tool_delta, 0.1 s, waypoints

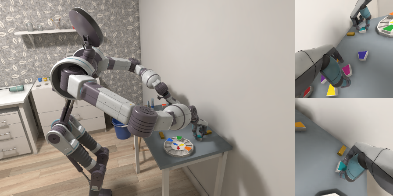R 341 799 1134, 0 100 0, 92 0 39, 16, tips 21 33 153, 24 81 155, 9 56 78. L 203 780 1394, 0 100 1, -96 -1 28, 46, tips 21 -12 153, 21 -103 155, 9 -54 93. Base. Camera 828, -1 40 92, 100 3 0

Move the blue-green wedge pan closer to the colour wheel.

R500500500499501500485t501513497i502487497m500500500 L500500504500500500499t500498500i500501500m500500500 B500500500
